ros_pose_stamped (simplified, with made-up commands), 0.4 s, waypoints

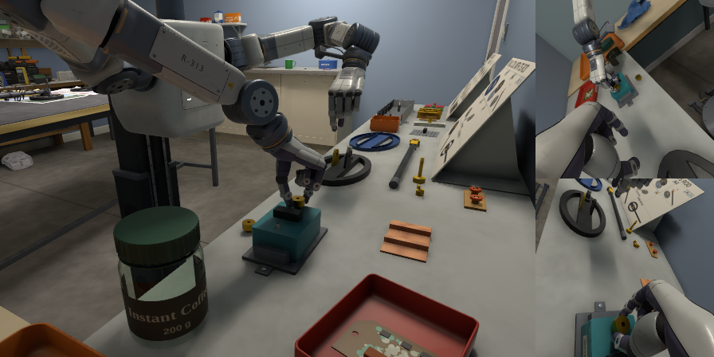R 471 -157 79, 0 0 -100, 57 82 0, 11, tips 14 28 124, 17 64 126, 7 45 62, -10 43 56, -22 42 51. L 459 118 173, 0 0 -100, 0 100 0, 21, tips 15 -22 124, 15 -72 125, 7 -43 74, -10 -41 66, -21 -39 60. Camera 708 -724 354, -44 82 -35, 88 47 -1
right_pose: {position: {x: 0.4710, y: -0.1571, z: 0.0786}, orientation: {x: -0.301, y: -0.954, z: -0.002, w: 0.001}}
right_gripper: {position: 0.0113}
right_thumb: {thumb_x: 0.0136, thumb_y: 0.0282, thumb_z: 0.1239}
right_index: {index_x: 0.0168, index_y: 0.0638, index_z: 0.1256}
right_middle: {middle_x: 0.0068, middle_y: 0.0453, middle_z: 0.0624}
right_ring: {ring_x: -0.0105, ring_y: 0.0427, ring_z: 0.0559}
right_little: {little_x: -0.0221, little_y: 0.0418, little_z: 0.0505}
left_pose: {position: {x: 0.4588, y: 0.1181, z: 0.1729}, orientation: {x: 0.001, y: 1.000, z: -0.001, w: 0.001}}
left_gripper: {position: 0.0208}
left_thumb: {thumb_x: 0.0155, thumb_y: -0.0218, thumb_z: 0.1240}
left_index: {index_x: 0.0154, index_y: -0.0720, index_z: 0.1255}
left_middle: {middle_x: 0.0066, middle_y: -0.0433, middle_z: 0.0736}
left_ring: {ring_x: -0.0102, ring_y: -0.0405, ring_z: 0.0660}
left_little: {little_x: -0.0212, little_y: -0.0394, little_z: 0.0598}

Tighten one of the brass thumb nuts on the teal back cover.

right_pose: {position: {x: 0.4694, y: -0.1564, z: 0.0772}, orientation: {x: -0.542, y: -0.840, z: 0.001, w: 0.002}}
right_gripper: {position: 0.0000}
right_thumb: {thumb_x: 0.0186, thumb_y: 0.0482, thumb_z: 0.1169}
right_index: {index_x: 0.0184, index_y: 0.0425, index_z: 0.1174}
right_middle: {middle_x: 0.0068, middle_y: 0.0445, middle_z: 0.0630}
right_ring: {ring_x: -0.0107, ring_y: 0.0429, ring_z: 0.0558}
right_little: {little_x: -0.0213, little_y: 0.0410, little_z: 0.0512}
left_pose: {position: {x: 0.4585, y: 0.1176, z: 0.1731}, orientation: {x: 0.000, y: 1.000, z: -0.001, w: 0.001}}
left_gripper: {position: 0.0206}
left_thumb: {thumb_x: 0.0156, thumb_y: -0.0212, thumb_z: 0.1241}
left_index: {index_x: 0.0154, index_y: -0.0720, index_z: 0.1254}
left_middle: {middle_x: 0.0066, middle_y: -0.0443, middle_z: 0.0734}
left_ring: {ring_x: -0.0104, ring_y: -0.0407, ring_z: 0.0654}
left_little: {little_x: -0.0208, little_y: -0.0394, little_z: 0.0599}
